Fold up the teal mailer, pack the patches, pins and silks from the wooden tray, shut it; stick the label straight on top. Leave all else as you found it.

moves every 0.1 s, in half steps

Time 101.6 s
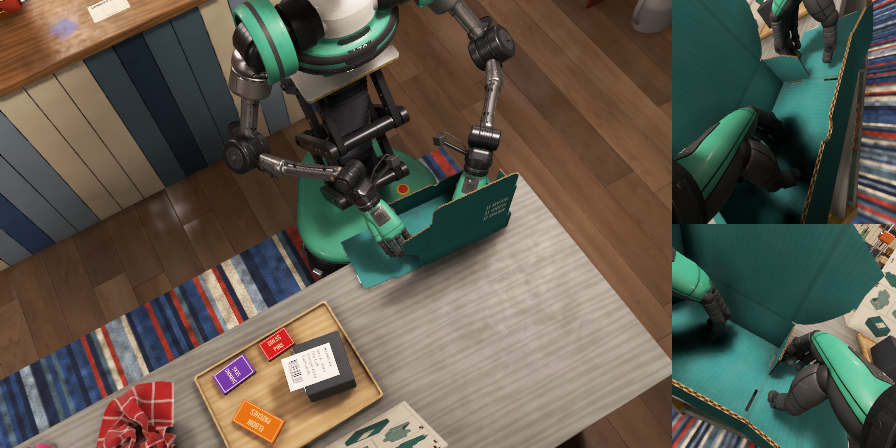C563 R508876426528596499547486413047t515516624i521578625m504578625r488579622l472580609e411861480 L544879443501600499534500594052t515487624i521419625m504419625r488419622l472417609e572849543

R572504504480518490500
R570506490482518488500
R562508478488518484500i501501500 Lm500499501
R544494478494512488500 Lt501498501
R512460494496496504500
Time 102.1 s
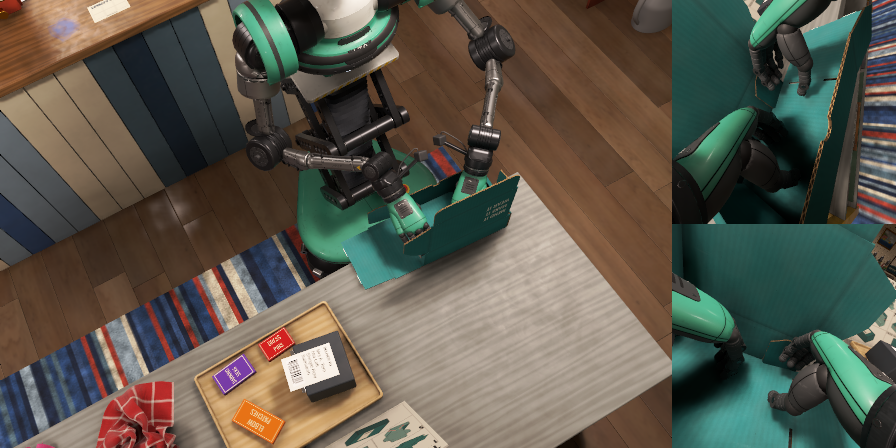C563 R523875424536592483531471410046t515516624i521577625m504575624r488579622l472580609e424865486 L544879443501600499534501594052t515487624i521420625m503419625r488419622l472417609e572849543

R484426508494480516500m501503501
R468416510496464520500
R458430510498454516500
R444452516502444510500
R432472528506440504500e388458478 Li500499500
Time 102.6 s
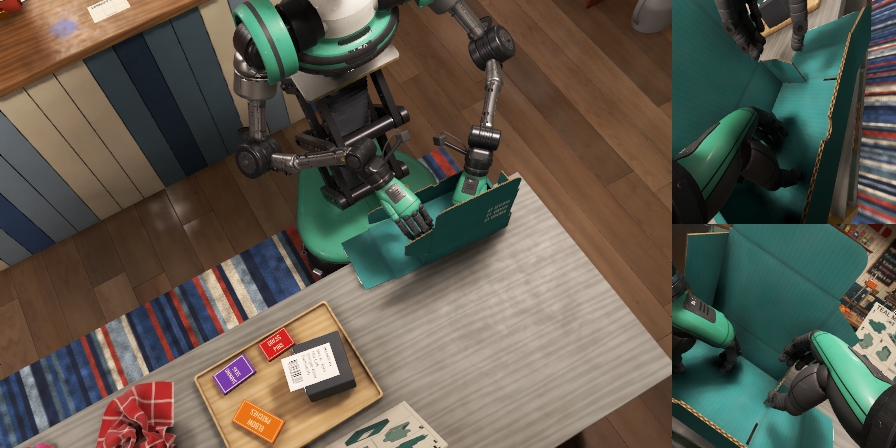C563 R516859427530595487555472421047t515516624i521577625m504578625r488579622l472580609e416859475 L545879443501600499534500594051t515486625i521420625m504419625r488419622l472417609e572849543

R424486538508438502500 Lt501499500
R420496544508438504500
R418508550508438504500
R420518554506440504500 Lm501500501
R422534558502440506500e410456540
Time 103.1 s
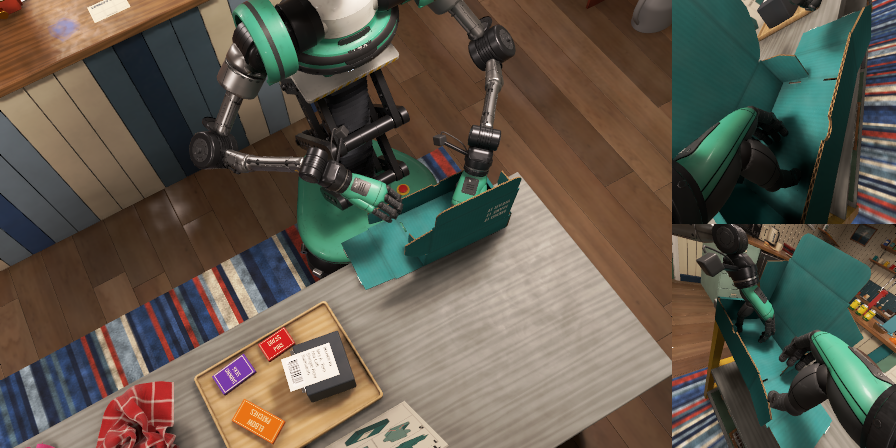C563 R494857440528595509589477461047t515516624i521577625m505578625r488579622l472580609e390847476 L545879443501600499535501594052t515487624i521419625m504420625r488419622l472417609e572849543

R430550558498442506500
R442568554494446506500
R456576546490452506500
R470574532488460504500
R484562512486466502500
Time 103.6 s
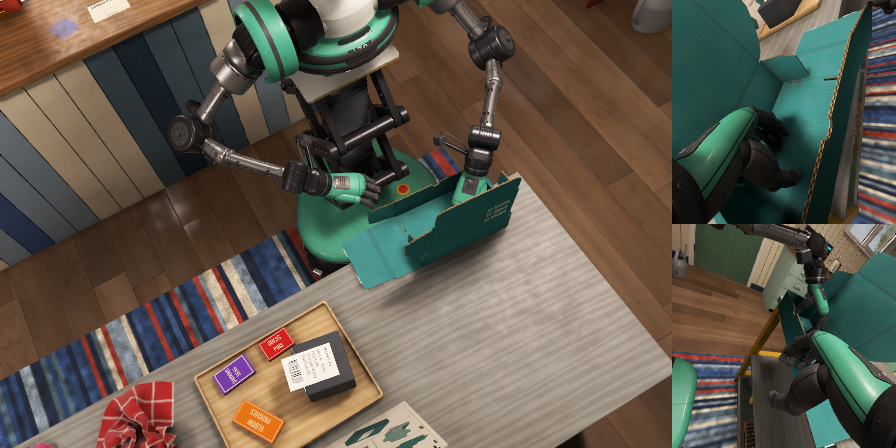C563 R481870453520597513598480500047t515516624i521577625m505578625r488579622l472580609e378842484 L545879443501600499534501594052t515487625i521419625m504420625r488419622l472417609e572849543

R496542488484472500500
R506524464484478500500
R514510438488488500500
R518504420494496502500 Lt500499499
R514502414
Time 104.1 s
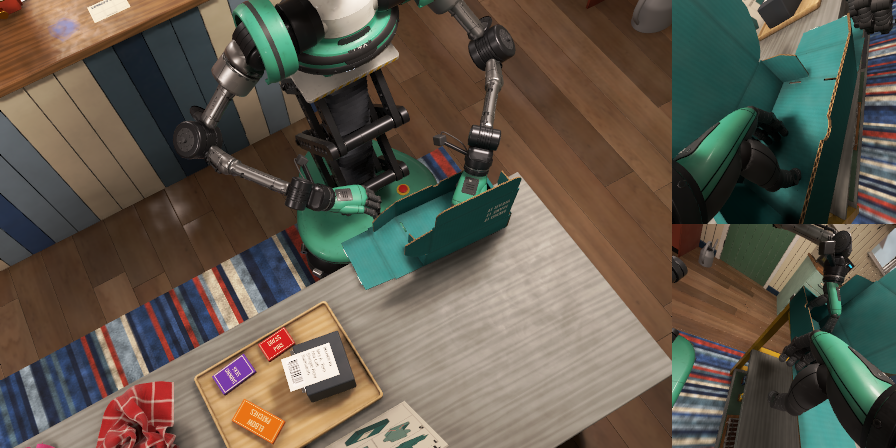C563 R481877444518598504596482521047t515516624i521577625m505578625r488579622l473580609e383844479 L545879443501600499534501594052t515487624i521419625m504420625r488419622l472417609e572849543

R514502418
R520502424 Lt500498500m500499500
R530502434500500502500
R536504444500496504500 Lt500498501
R542504460498492504500 Li500501500
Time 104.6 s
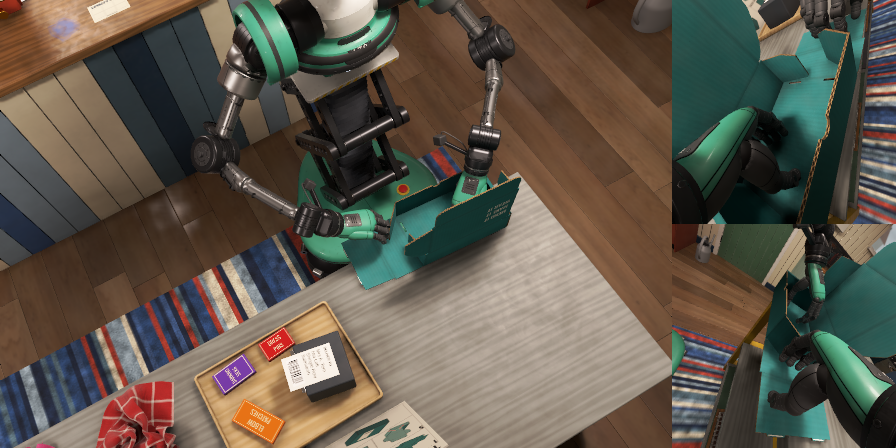C563 R486877428516599504596483522047t515516624i521577625m505578625r488578622l472580609e396846469 L545879443500600499534501594053t515487623i521419625m504419625r488419622l472417609e572849544

R550504474498490506500m499500500 Lm500500501
R556502486498490506500
R560502496498492506500 Lt500498501i500501501
R558502506498494506500
R556502518498496506500
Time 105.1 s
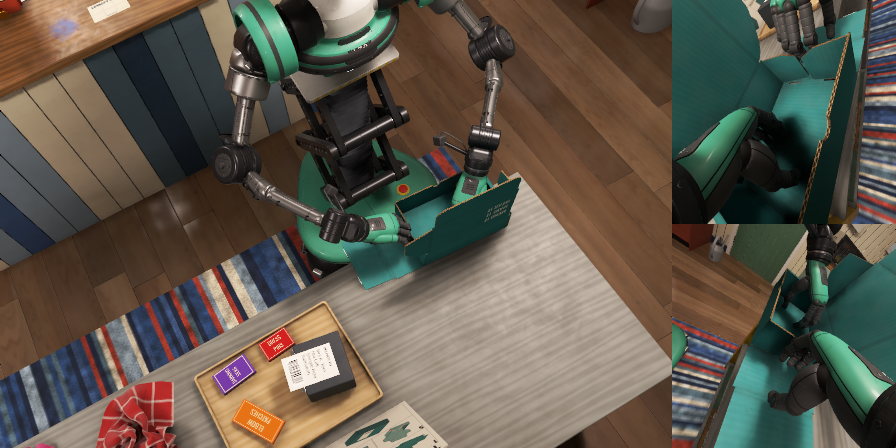C563 R498876426511599504595489530047t515516624i521577625m504577625r488578622l472580609e409846462 L545879443501600499534501594052t515487624i521420626m504420625r488419622l472417609e572849543

R552500528498496506500
R544500542498496506500
R534502552500496506500
R520504556i499501500
R512494542500498504500 Li500500499
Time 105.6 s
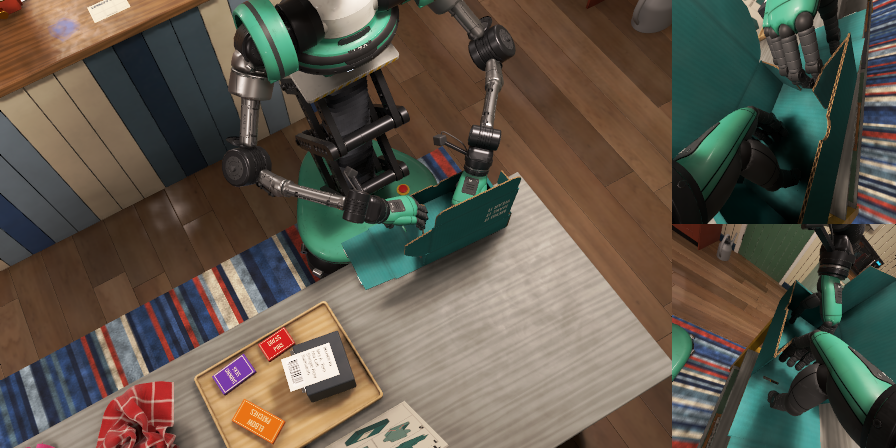C563 R507875438506600503594493533047t515516624i521577625m504578625r488578622l472580609e414848462 L545879443500600499534501594052t515487625i521420626m504420626r488419622l472417609e572849543

R508464504
R508434472i500501500
R502418460500502500500
R498430466498502500500
R500460478
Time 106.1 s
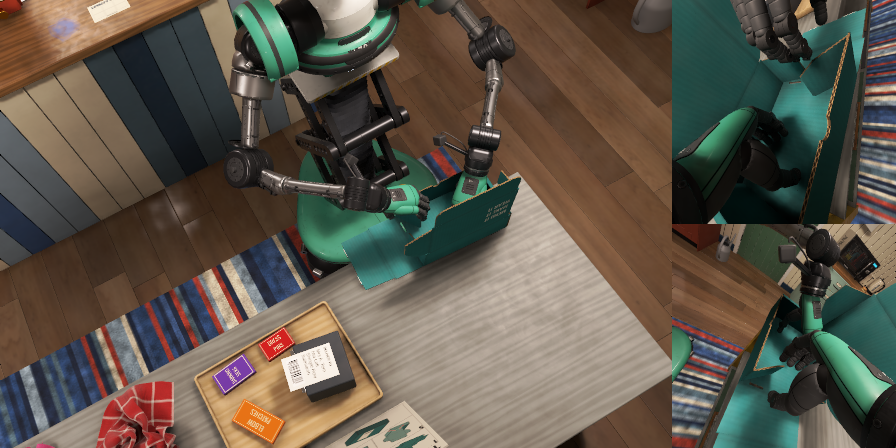C563 R508860435505600502594494532047t515516624i520578625m504578625r488578622l472580609e416843457 L545879443501600499534500594052t515486625i521420625m504419625r488419622l472417609e572848543

hold
R504504494
hold
hold
hold
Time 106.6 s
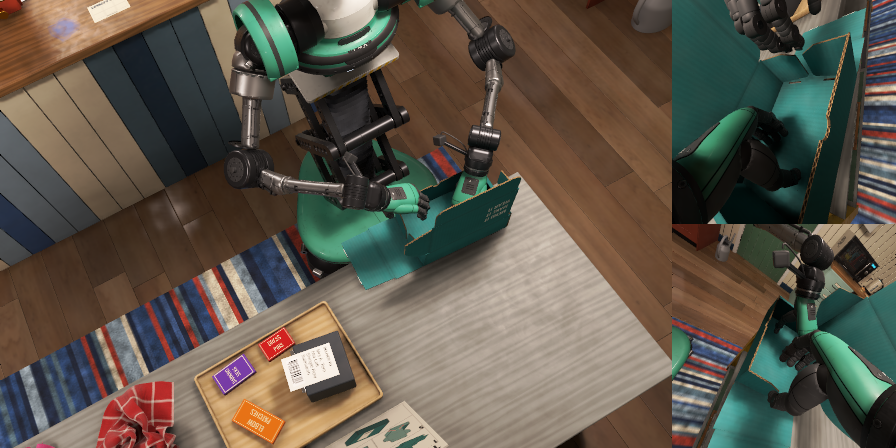C563 R508858434505600501594495532047t515516624i520578625m504578625r488578622l472580609e417843456 L545879443501600499534500594052t515486625i521420625m504419625r488419622l472417609e572849543

hold
R484514502500502480500t500498500i501502500m500503500r500503500l500503500
R466522508498504458500t500492500i501508500m500508500r500508500l501505500 Lt500499499
R454526514496504446500
R456524514496504446500t500495500i500505500
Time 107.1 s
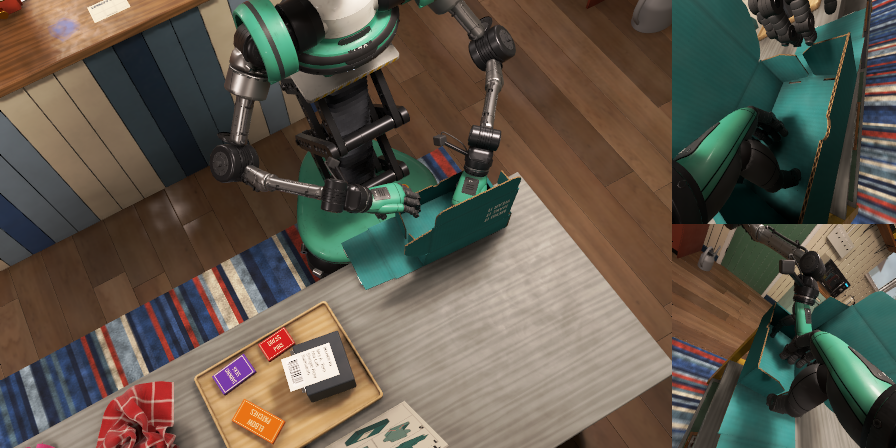C563 R503861436528596499592474531060t515510624i521584625m504584625r488585622l473585609e404848466 L545879443501600499534501594052t515487624i521420625m504420625r488419622l472417609e572849543

R458526514496504446500l499503500e418538614
R458528514498506446500 Lt500498501i500499501
R456528514498508446500
R456528514498512446500
R456528516500514448500
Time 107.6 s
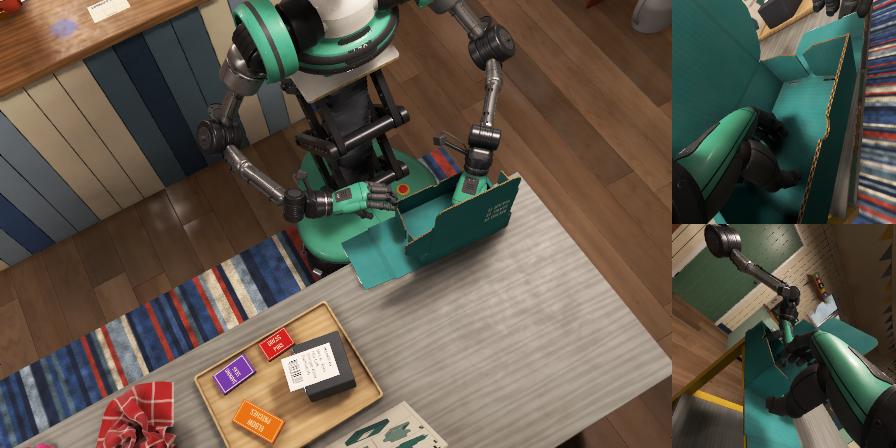C563 R492865441568573493572436527062t515508624i521585625m504586625r488586622l472588609e392858494 L545879443500600499534501594052t515487624i521420626m504419625r488419622l472417609e572849544

R458530516504518450500 Li501499500
R458530516508520450500
R460530516512524452500
R462532516518526456500e536506610
R468534514524528460500e518494590
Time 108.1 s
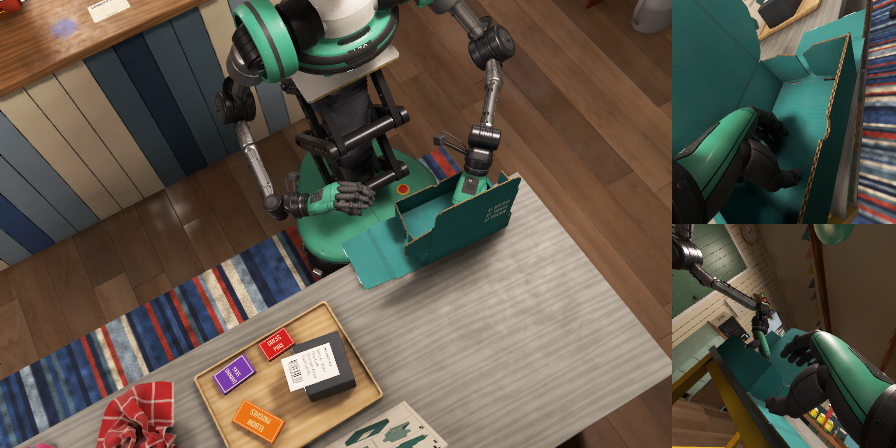C563 R483869445588544483546412513062t515508624i521585625m504586625r488586622l472588609e400864522 L545879443500600499534501594052t515487624i521420626m504419625r488419622l472417609e572849544

R474540512530526464500e502486572
R478548506534524468500e508488560
R484556500540522472500e524494552
R494564496544518474500e534498542
R508576492546512476500e538504524 Li500499500
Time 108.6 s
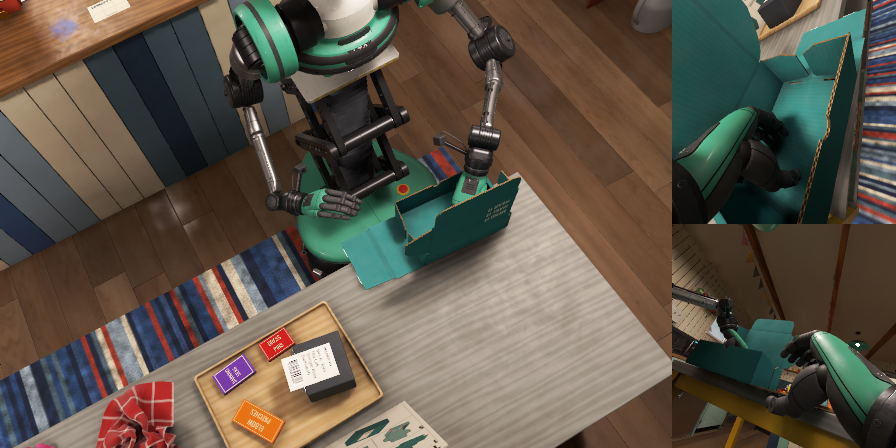C563 R476879448593524473519404479062t515508624i521585625m504586625r488586622l472588609e405863534 L545879443501600499534501594052t515487624i521420625m504419625r488419622l472417609e572849544

R518584490544506478500e538510506 Lm500501500
R526578484536502482500
R532564480526498484500
R538544468520496484500
R538532460516494484500
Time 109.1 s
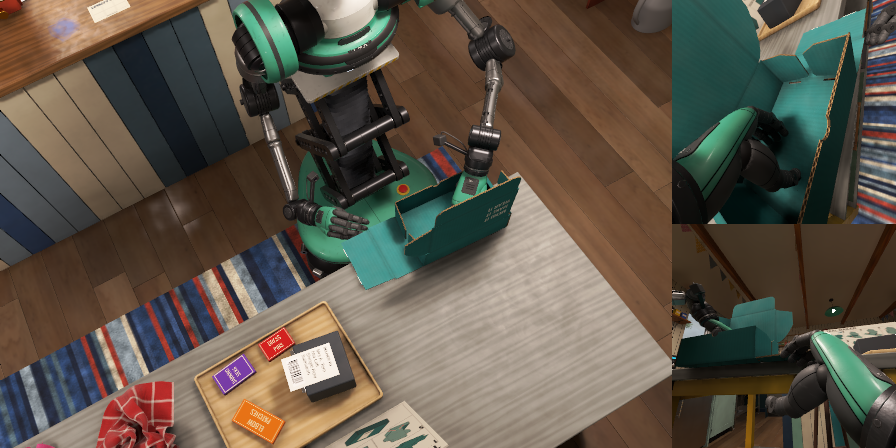C563 R482896446596515476501414450062t515508624i521585625m504586625r488586622l472588609e415867528 L545879443501600499534501594052t515487624i521420625m504419625r488419622l472417609e572849543

R534518456512496480500
R528506462508496476500
R516486474504498480500
R506468486500498488500
R502454490500502506500 Lt499499501
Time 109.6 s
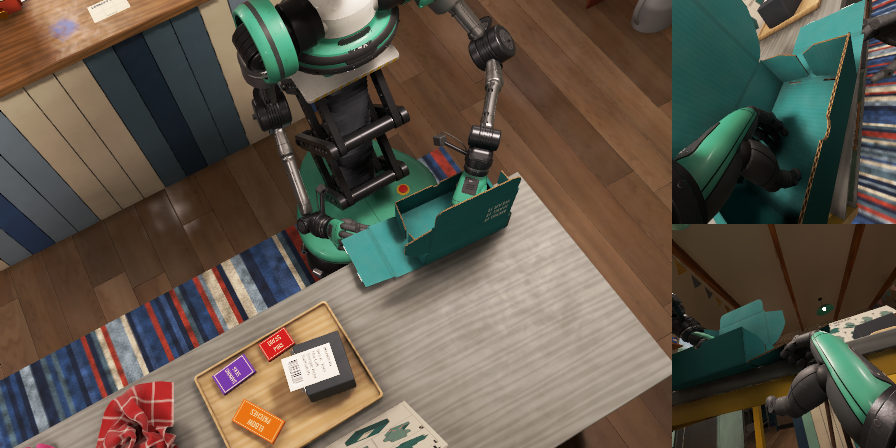C563 R488896438598499480488419443062t515508624i521585625m504586625r488586622l472588609e423870520 L545879443500600499534501594052t515487624i521420625m504420625r488419622l472417609e572849543

R506444486500502522500
R508436486498504538500
R510432486494502546500i500503500
R508436486490494548500i500504500e404474508
R508440484488486548500e388470468
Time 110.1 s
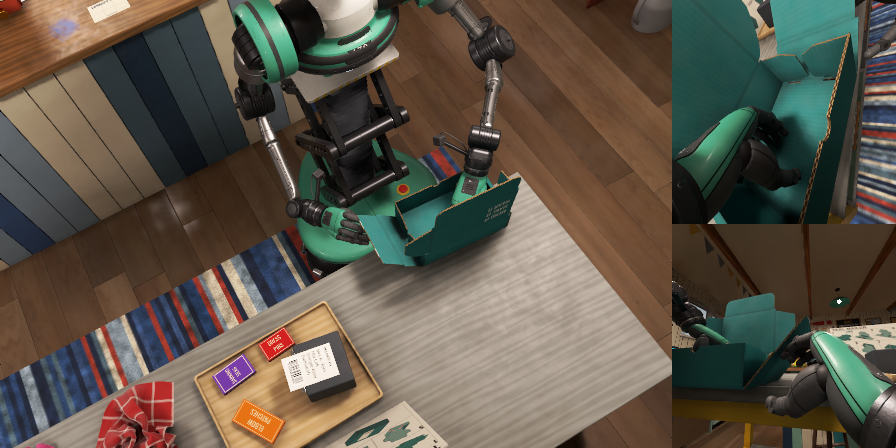C563 R489881436595524478508417445061t515508624i520583625m504586625r488586622l472588609e409866526 L544879443501600500534500594052t515486625i521420625m504420625r488419622l472417609e571848543

R512446484486478544500i501505500e386464434
R516450484484470540500 Lt500500499
R520456484482464536500
R524460484482462536500i501503500
R528464486482462534500
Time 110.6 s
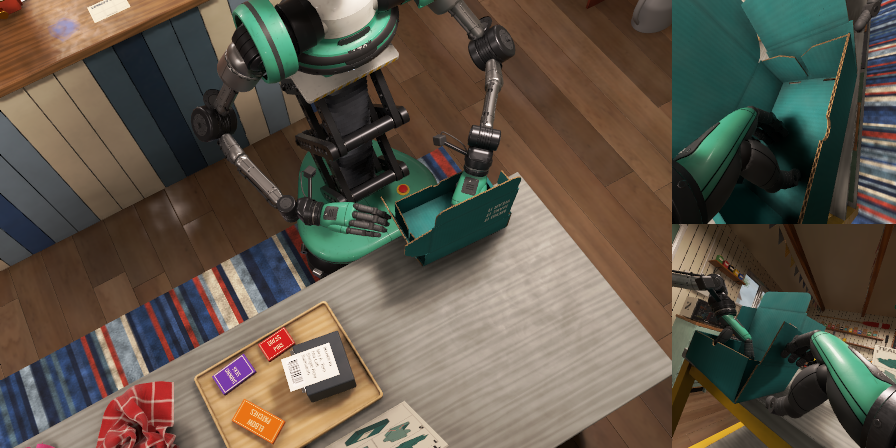C563 R492867433582557495552421467063t515508624i521586625m504586625r488586622l472588609e386855500 L544879443500600499534501594052t515487624i521420625m504420625r488419622l472417609e572849544

R530466486482462532500 Li499500500m500499501
R534472486482460530500
R538478486482460532500i500501500 Lt501499501
R542480488480462532500
R544480488478464532500 Lm501499501
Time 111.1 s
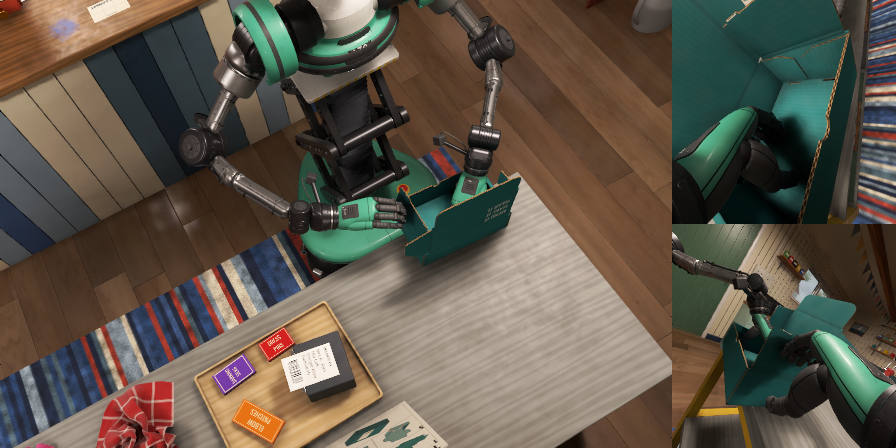C563 R499860431563577510577437502063t515508624i521585625m504586625r488586622l472588609e388843473 L544879443501600499534501594052t515487624i520420625m504420625r488419622l472417609e572849544

R548486488478466532500
R554496488478470532500 Li501499501
R558508490478474532500 Lm500498501
R558518490478476532500
R554530486476482532500i500504500
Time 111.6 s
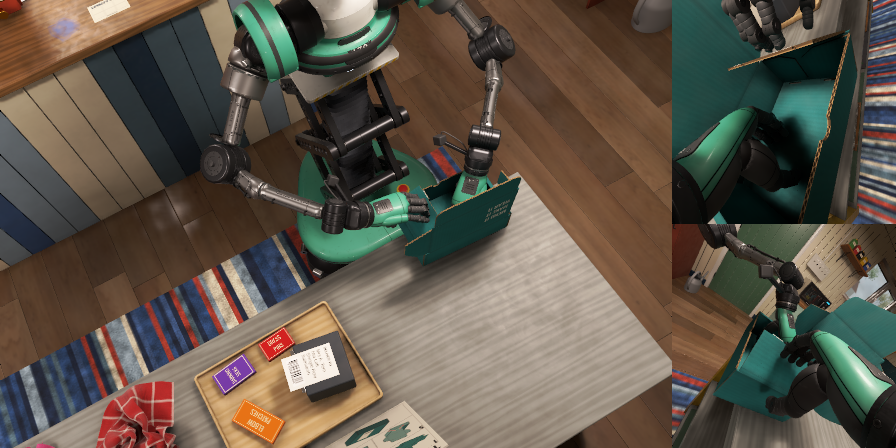C563 R509859430539592508586460531062t515508624i521585625m504586625r488586622l472588609e405838456 L545879443501600499534501594052t515487624i521420626m504420626r488419622l472417609e572849544

R546540484478486526500
R526550480490490502500 Li501500499
R510556478504492474500i499500500
R496562476512494456500 Lm500498500
R494558476514494452500i500498500
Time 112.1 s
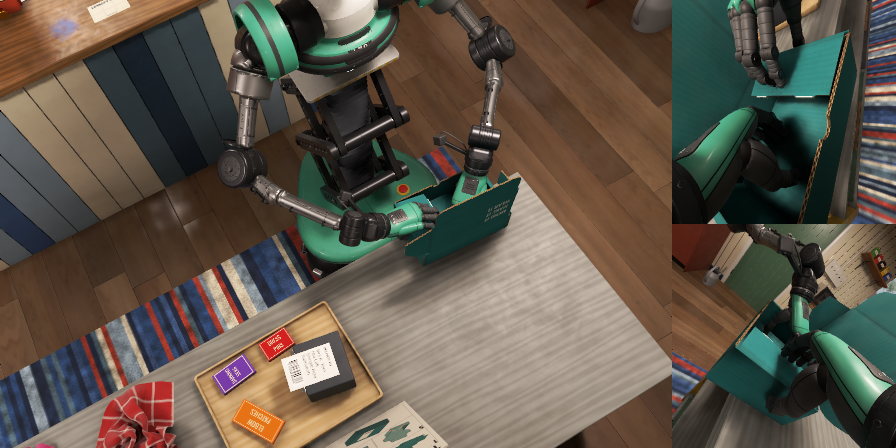C563 R516869427537593504583465544064t515508624i521588625m504586625r488586622l472588609e413842457 L545879443500600499534501594051t515486624i522420625m504420625r488419622l472417609e572849543

R496540480508496468500i500497500e486528530 Li499500500
R500520488504500486500i500496500m500499500e484508514
Ri500496500 Lm500498501
Ri500495500
R502508492 Li500500501
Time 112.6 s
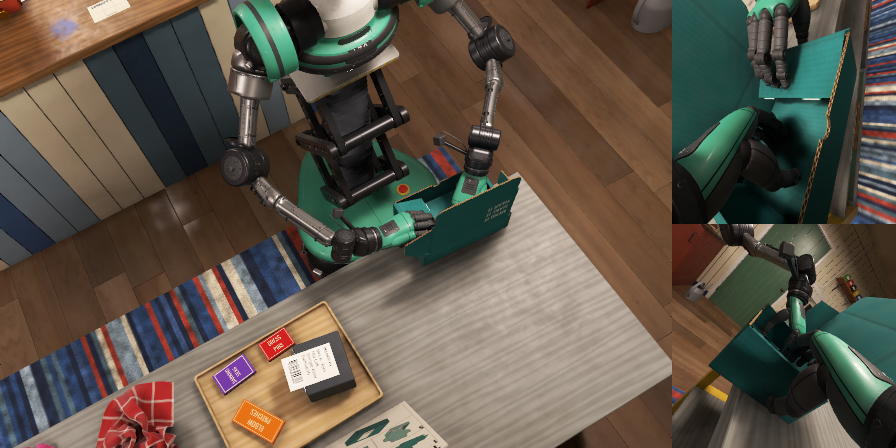C563 R516874426554584509574448544064t515508624i521588625m504586625r488586622l472588609e413846460 L545879443501600499534500594051t515486624i521420625m504419625r488419622l472417609e572848543

R504504492496502508500t500506500i500499500m500495500r500495500l500496500
R508500492488504524500 Lt501501500
R510498492484508536500m500501500l500496500 Lm499498501
R510502494482508540500t500504500m500501500r500495500l500496500
R508510496482508540500t500504500r500495500l500496500
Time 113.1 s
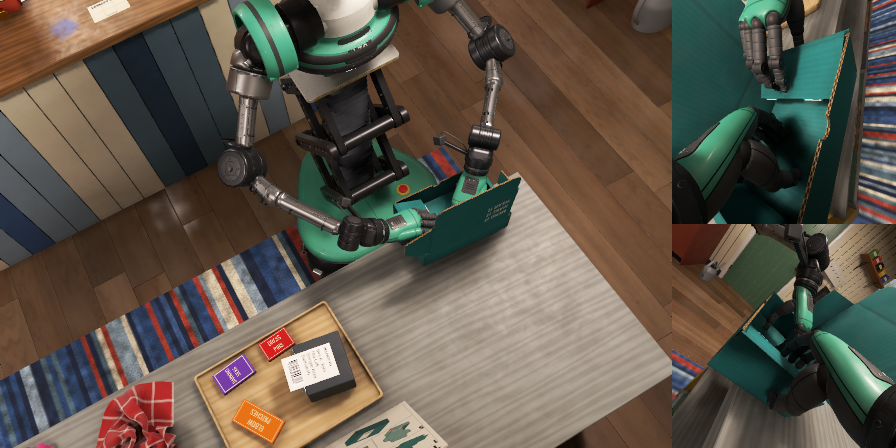C563 R516873425536593499584468545058t515514624i521588625m504586625r488581622l472583610e413841456 L544879443500600499535501594052t515487624i521420626m504420625r488419622l472417609e572849544

R508516496482508540500t500504500r500495500l500496500 Li501499500
R504520496486508532500t500503500r500494500l500496500
R500524494492504518500t500503500r500500499l500496500
R496526492t500503500r500501500l500496500 Lt501501501
R496524490t500503500l500496500
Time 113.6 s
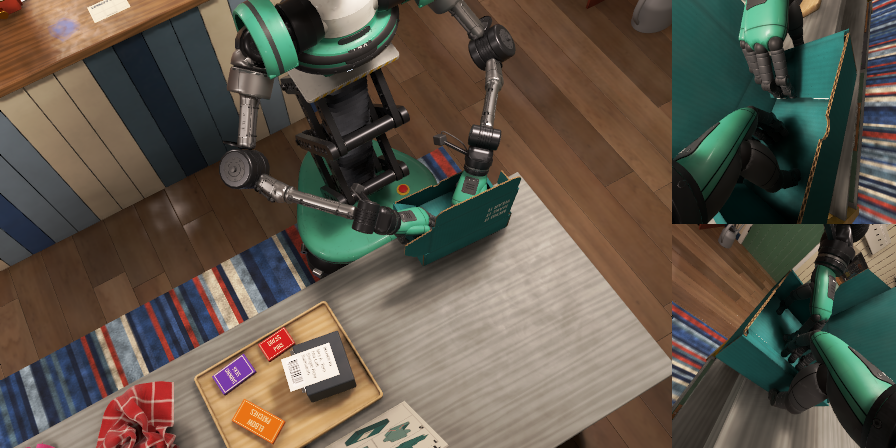C563 R515876425515598488590492543052t515519624i521587625m504585625r487578621l473576609e415837453 L544879443500600499535501594052t515487624i521420626m504420625r488419622l472417609e571849544

R496520490t500503500l500496500
R496516490502500500500l500496500
R496514492t500503500l500496500 Li500499499m500498500
R496514492502500500500r500499500l500495500
R496514490t499502500l500495500
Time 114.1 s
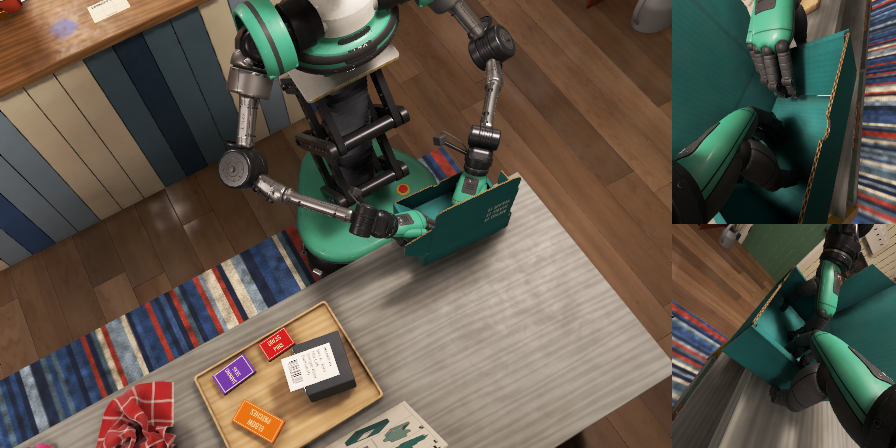C563 R514879424515598488590491543049t516522624i521587625m504585625r487579622l472571610e414838453 L544879443501600499535500594052t515486625i521420625m504420625r488419622l472417609e571848543

R496514490t499502500l500501500
R496512490502500500500t500502500 Li500501501
R496510490t500502500
R496510490t500502500 Lm500499501
R496508492t500502500
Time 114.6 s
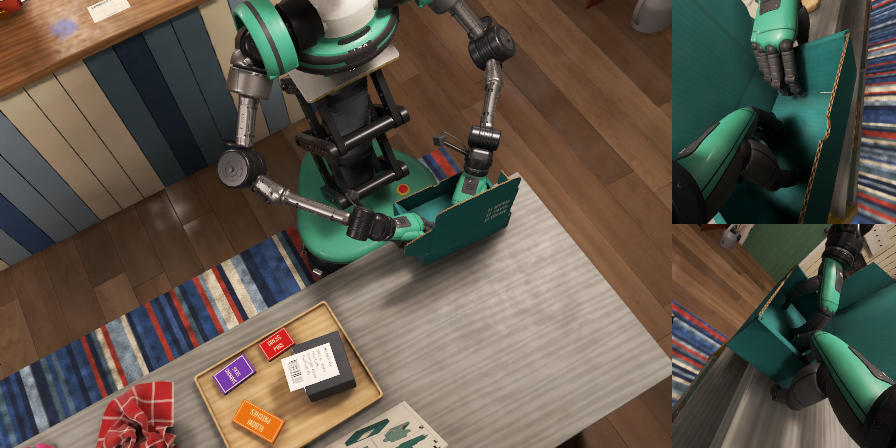C563 R512880424516598488590491543046t515526624i521587625m504585625r487579622l472573610e413838454 L544879443501600499535500594052t515486625i521420625m504419625r488419622l472417609e571848543

R496508492t500502500l500500499
R500506492502500498500t500502500 Lt501502500
Rt500502500
R502506494t500502500l500499500
Rt500502500r500499500 Li499500500
hold
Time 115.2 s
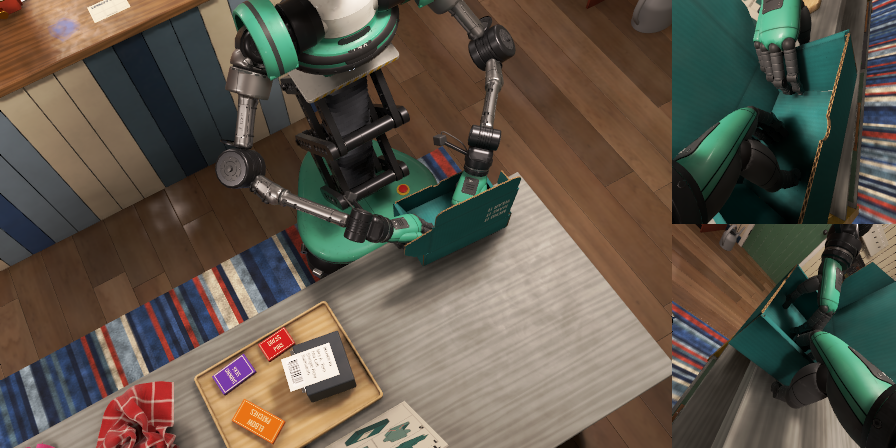C563 R511880423517598489589490543042t515530624i521587625m504585625r487579622l472575609e413838454 L544879443500600499535501594052t515487624i521420626m504419625r488419622l472417609e571849543

Rt500502500r500499500
hold
Lt501501501
Rt500502500
Li500499500
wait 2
Rt499501500
hold
Lm501500501
Rt500501500
Rt500501500 Lt501501500
Rt500501500 Lt501501500
Rt500501500
Rt500501500
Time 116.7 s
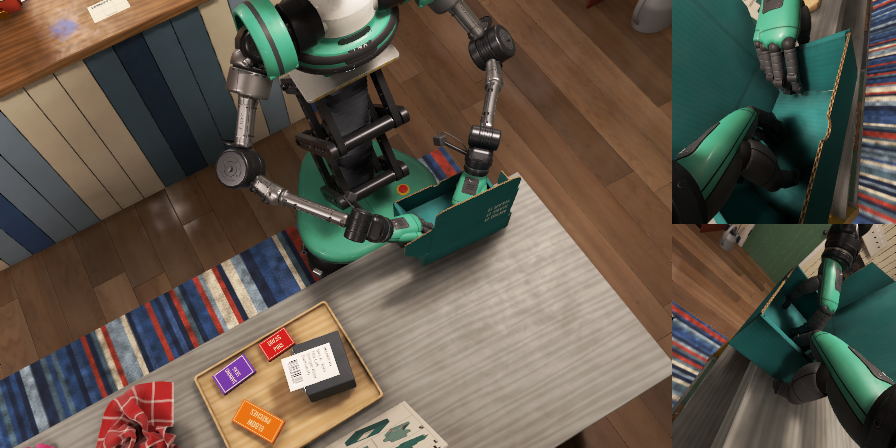C563 R511880423517598489589489543037t515535624i521587625m504585625r487580622l472575609e413838454 L545879442501600499534501594053t515487624i521419625m505420625r488419622l472417609e571848543

Rt500501500 Li500501500m499500500
Rt500498500i500499500r500501500l500508500
Rt501511496i500491500m500496499r500500499
Rt503524489i499483499m500491498r500497499l500506500 Li501501500
Rt504532484i499480498m500489498r500495499
Rt504525487r500495500l500499500
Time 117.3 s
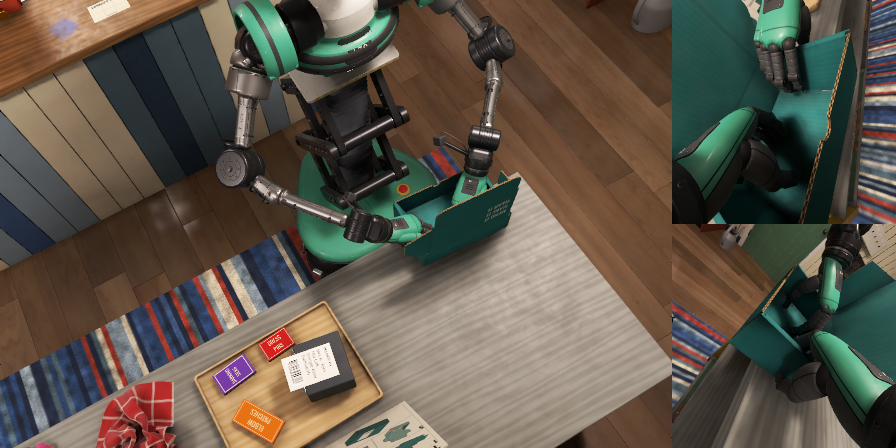C563 R511881423517598489590490543024t516542621i521581625m504581624r487579621l472582609e413838454 L544879442501600499535501594052t515487624i521420625m504420625r488419622l472417609e571848543

Rt504525487i500482497m500492499r501495500l500496500 Lt501500500
Rt503525487i500482497m501492499
Rt503526486m501492499r500495499l500496500
R506504496i499483497r500495499
Rt503526486m500493499 Lm500499501
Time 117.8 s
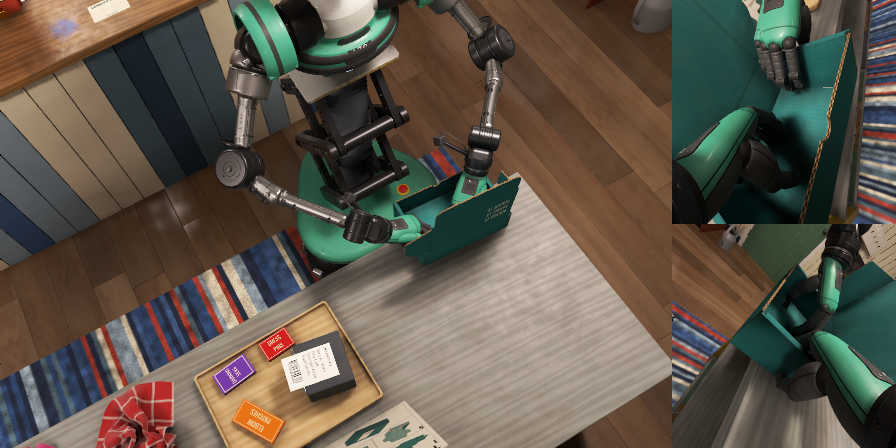C563 R511881423517598489590489543018t516544621i521577625m504577624r488576621l472578609e412838454 L544879442501600499534501594053t515488624i521420625m504420625r488419622l472417609e571849543

Rt503526486r500496500
Rt504527486i500485497m500494499l500499500
Rm500494499r500496500l500498500 Lt501499501
hold
Rt503526485r500496499
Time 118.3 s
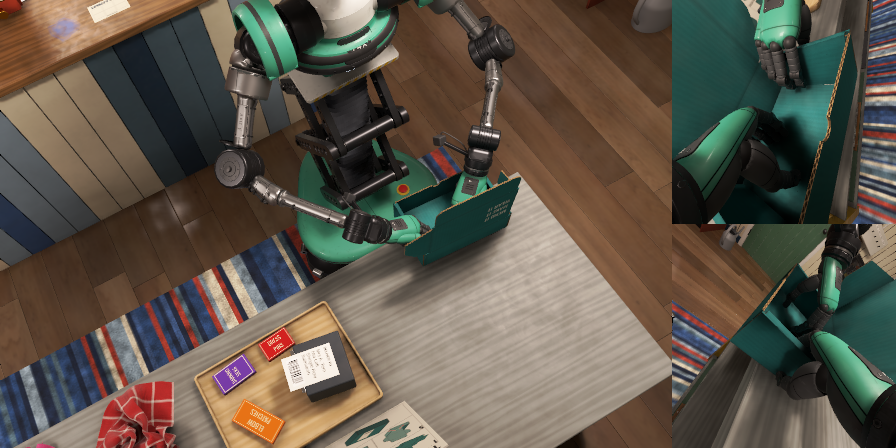C563 R510881423517598489590490543013t516546621i521573625m504574624r487573621l472576609e412838454 L544879442501600499534501594052t515488624i521420625m504420625r488419622l472417609e572848544

Rr500497500 Lt501498500i500499500
Rr500498500 Lm500498500
Rr500499500l500501500
R510504500496500498500r501500500
R508504506484500494500
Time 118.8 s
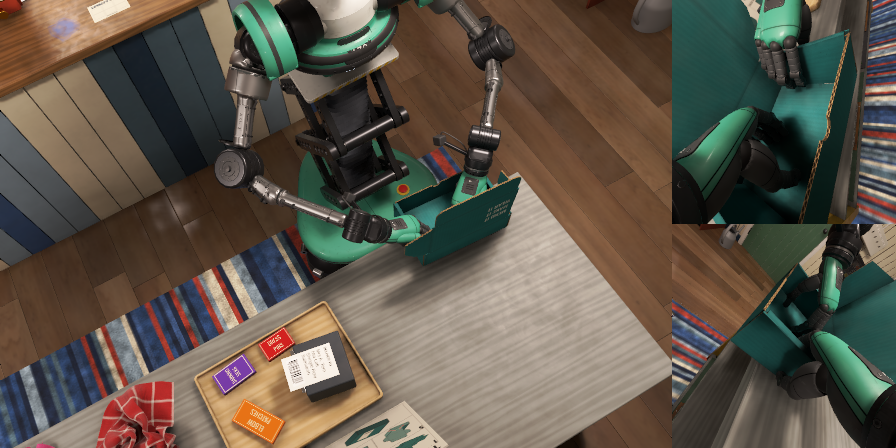C563 R510881423517598488590490543011t516546621i521572625m504573624r488573621l472576609e412838454 L544879443501600499534501594053t515487624i521420625m504419625r488419622l472417609e572848544

R506502512476500490500r500499500l500499500
R506502510482500490500r500498500
R508500506t504527485i499487497m500495499r500496499l500497500 Lm501499501
Rr500496499
R510496502r500496499l500498500 Lt502497500
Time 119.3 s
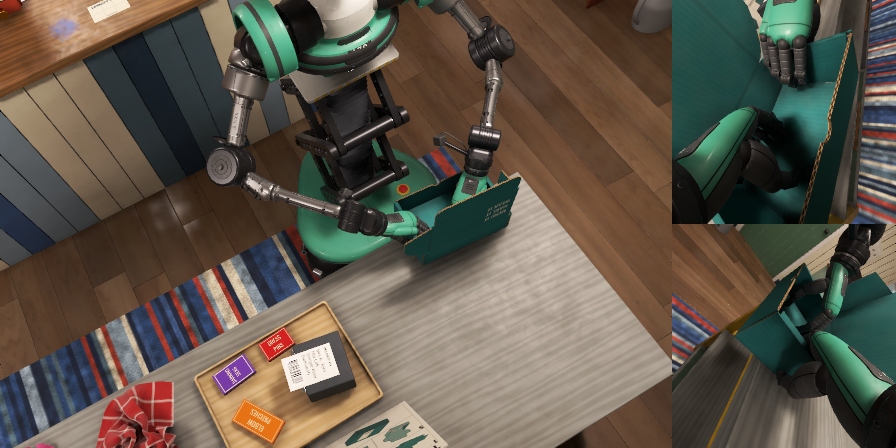C563 R510881423522595476589490544008t515547621i521570624m504571624r488571621l472574609e407839456 L545879443501600499535501594053t514488624i521421625m504420625r488419622l472417609e572848544

R510494502t504527485i500488497m500496499l500498500 Li499498500
R512492502t504526485m500496499r500497500l500498500 Lt502495500m500498501
Ri500489497m500496499r500497500l500498500 Lt502494501
Rt503525486l500498500 Lt502494501
Rm500496499r500496499 Li500498501m500497501
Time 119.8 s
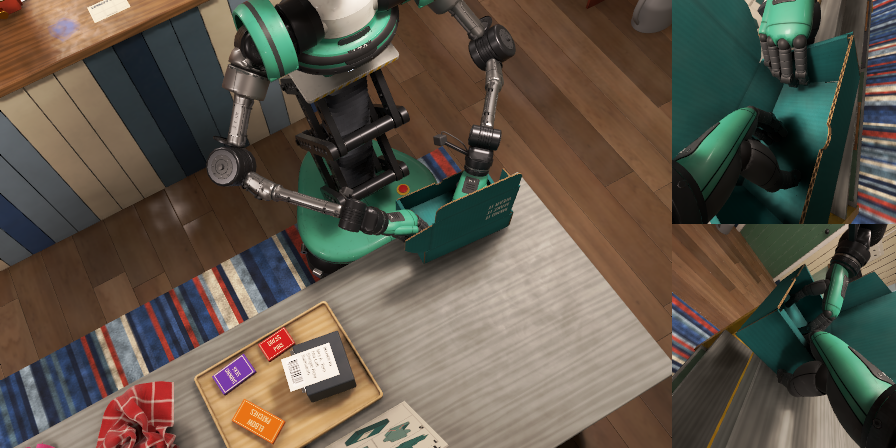C563 R510880424522595477589491544004t516550621i521568624m504569624r488569621l473571609e407839456 L545879443501600499534501594053t514488625i520420625m504420625r488419622l472417609e572848544

Rt503526485i499488497 Lt502494500
Rt503526486m500495499l500498500 Li501498501m499497501
R506494496500500496500t502518491i500492498m500497499r500497499l500499500 Lt503493500
R504494494500500492500t501513495i500495499m500499500r500498500
R502494496492500484500t500509496i500498499m500501500r500499500 Li501498500
R502492498482498476500t499506497i500499500
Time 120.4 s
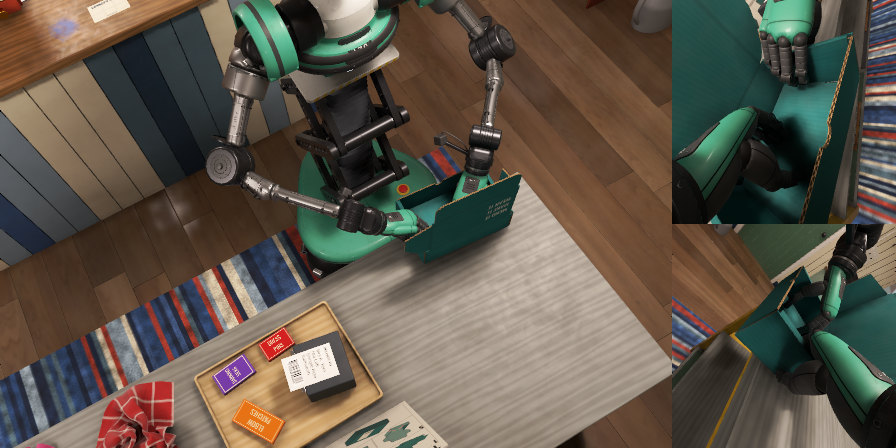C563 R511880424526593475589487545006t516548623i521569624m504569624r488569621l472570609e405839457 L545879443501600499534501594053t515488625i521419626m504419625r488419622l472417609e572848544

R500496498476496474500t499505498i500501500m500501500 Lt503493500
R500502498474494476500t499504498i500502500 Li501499500
R500514496480496482500i500501500
R500526494t498505498e474498514
R500538494t498505498l501500500 Lm500499501
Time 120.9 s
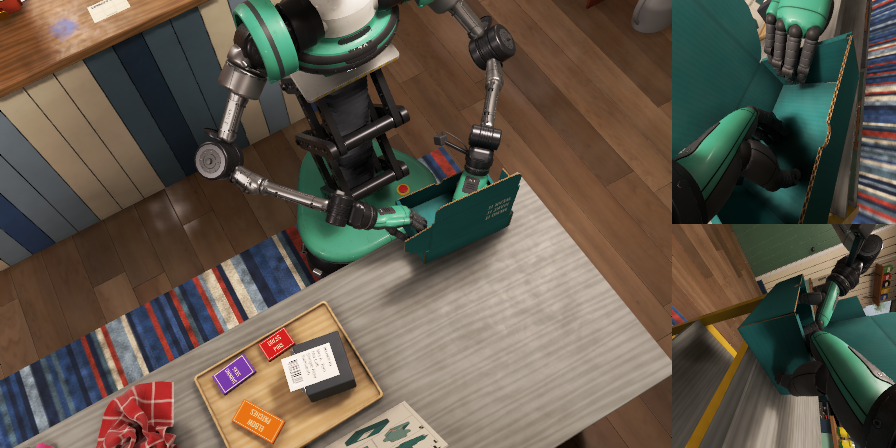C563 R511878424541582461585481549011t516545624i521572625m504570624r488569621l472570609e398840462 L545879443501600499535501594054t515487625i521418626m504418625r488419622l472417609e572848544

R500546494500498500500 Li500501500
R500548494t500506498i500498500 L500528498502500502500t503493500
R498544492l499500500 Lt503494499m501501500
R496540492 L500528496
Li499501500m501502500
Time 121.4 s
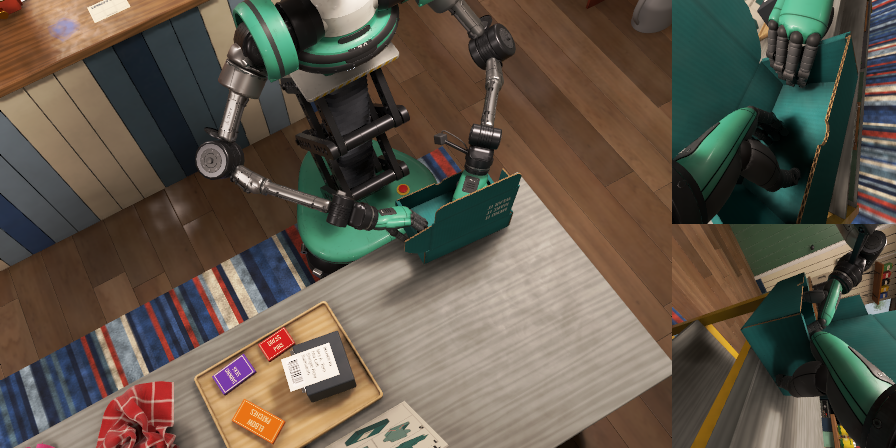C563 R512880424541582461585481548013t513543624i521572625m504570624r488568621l473570609e399841462 L545879443501600499535501594053t515486624i522419626m504417625r488419622l472417609e572848544

hold
R496540492 Lt504494500m501502501
R496542492 Lm501503501
R496546492
Lm500503500
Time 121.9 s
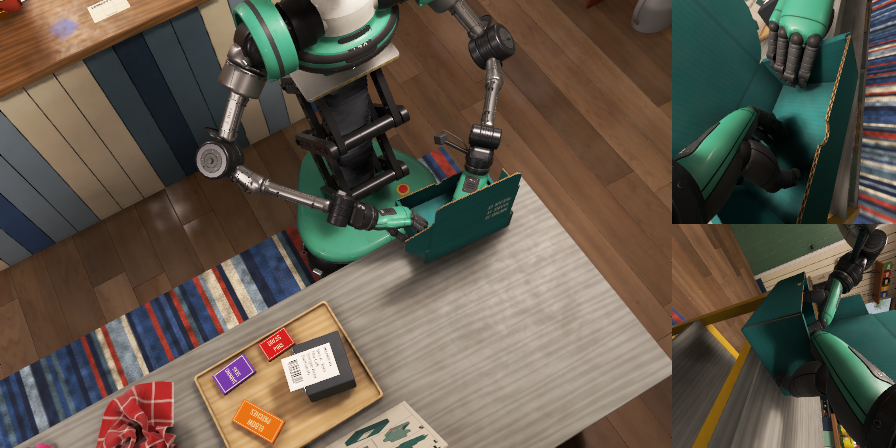C563 R512880424541582461586481548013t513543624i521572625m504570624r488568621l472570609e399841462 L545879443500600498535501594053t515487624i521420626m504418626r488419622l472417609e572849544

hold
hold
R500526486498492498500t502505499i500499500 Li500501499m500503500
R504508484498490496500t500501500i500499500
R502498486t500499500i500501500m500501500r500501500l500501500 Lt504494501m500504500
R498490494t499499499i500502500m500502500r500502500l500502500 Li500499500
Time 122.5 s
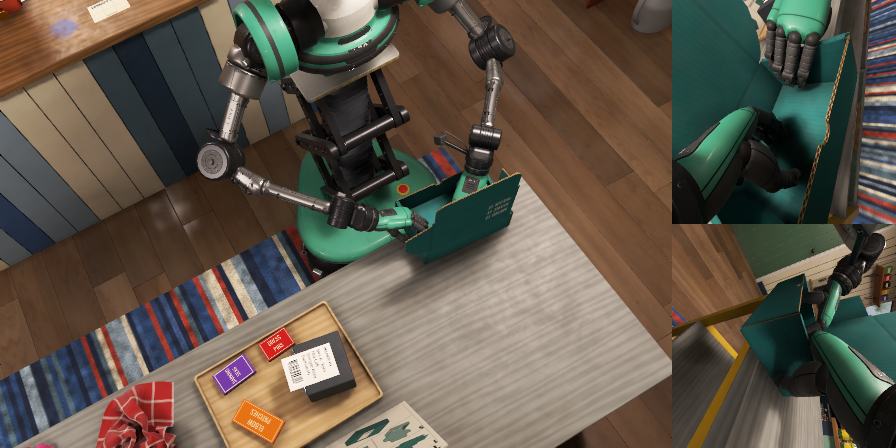C563 R512879424542582462584481551016t514541625i521572625m504571624r488568621l472571609e399841462 L545879443501600499535501594052t515487624i521421625m504419625r488419622l472417609e572849544

R492478504t499499499i500503500m500503500r500503500l500503500
R490470514t499498500i500503500m500503500r500503500l500503500
R488456520t500490500i500507500m500507500r500507500l500507500
R484446526t501482500i500509500m500509500r500508500l500508500
R482438528t502482500i500506501m500506501r500505500l500505500 Lt504492499
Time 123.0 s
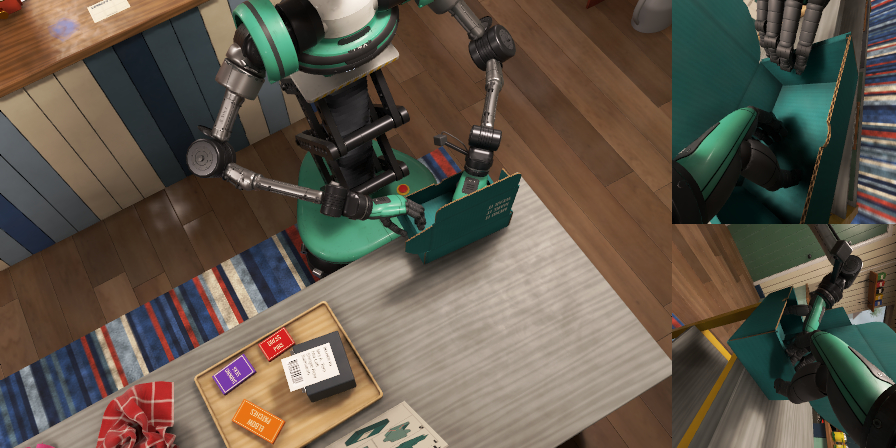C563 R509868428544581461583480552032t513532624i521580625m504578624r488576621l472578609e393836462 L545879443501600500535500594053t515488625i521420625m504420625r488419622l472417609e572848543

R482440524504502502500i500502500m500501500r500501500l500499500 Lm500502500
R476454496520516502500i500498500m500498500r500498500l500497500
R472472464538530502500i500496500m500496500r500497500l500497500
R468484446550538500500i500496500m500496500 Lt503492500m500502501
R468486442550538498500i500496500m500496500 Lt503492500
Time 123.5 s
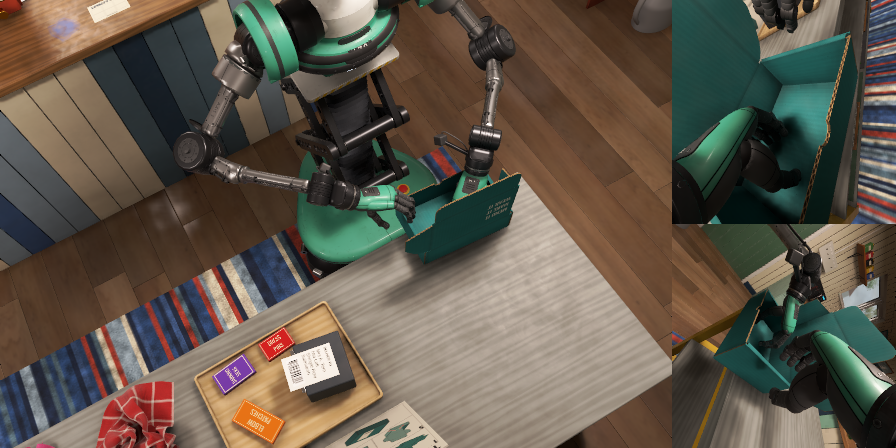C563 R502857427538589473590471532043t515520624i521579625m504577625r488575621l472577609e388830461 L545879443501600499535500594053t515487624i521420625m504420625r488419622l472417609e572848543

R468486440550538498500i500496500m500497500
R472486440550538496500i500496500 Lt503491500
R478486438550538494500
R482488436550538494500
R490490432550538492500 Lt503491500
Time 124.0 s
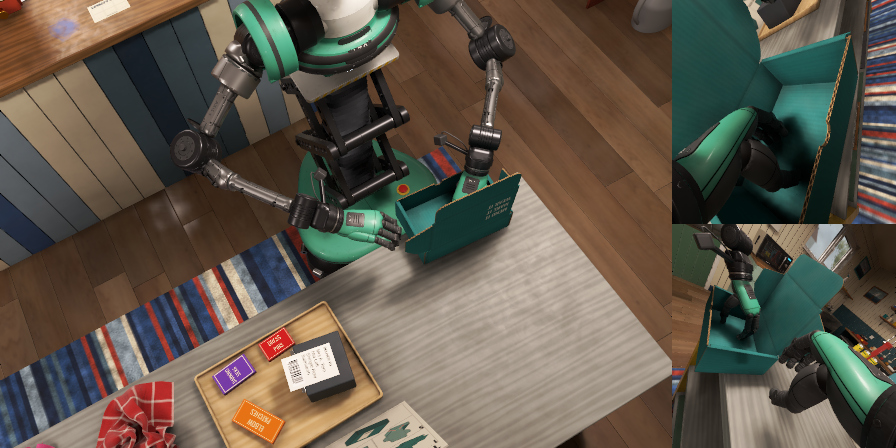C563 R494853414537593501592463486039t515520624i521574625m504574625r488575621l472577609e388828460 L545879443501600499535501594052t515487624i521420625m504420625r488419622l472417609e572848544

R498492430550538490500 Lm500501500
R506494430550536488500
R512496432548536486500e514498488 Lt503490499
R518498434548534484500
R522498438548534482500
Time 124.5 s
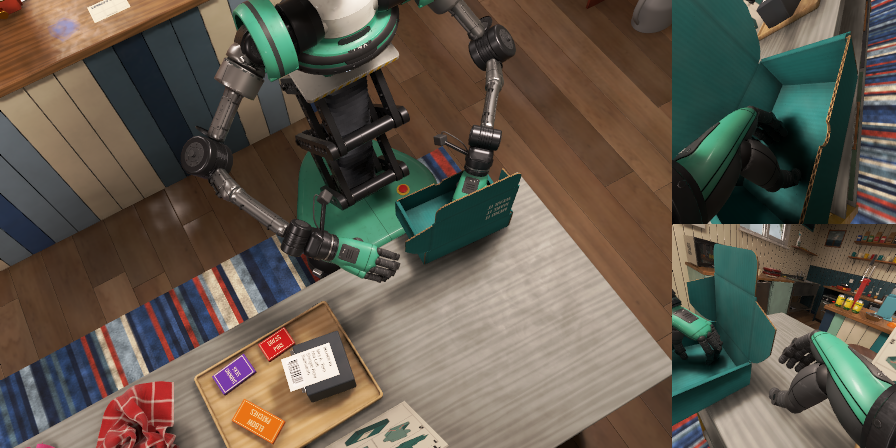C563 R496850400552582526577469444039t515520624i521574625m504574625r488575621l472577609e395830456 L545879443501600500535500594052t515487624i521420625m504419625r488419622l472417609e572848543

R526500444550534480500
R530504450550534478500 Li500500501
R538508460550532478500
R542508470548530478500
R546510488540524480500 Lm500501501
